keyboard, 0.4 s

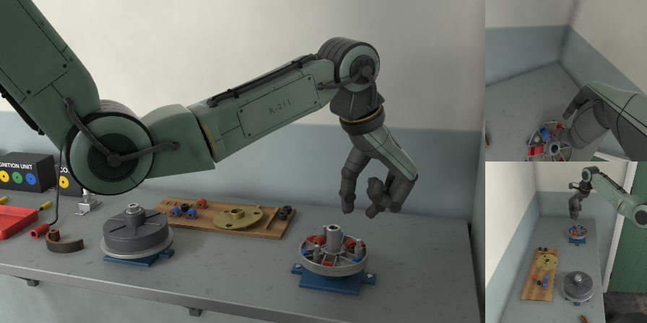R 181 368 774, -32 94 14, 95 30 12, 11, tips 19 35 149, 20 77 150, 8 53 87, -13 49 79. Base. Camera 493, -2 34 94, 100 5 0

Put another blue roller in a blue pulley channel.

> a89 r2 w61 k2 e6 l5 middle 0 0 1
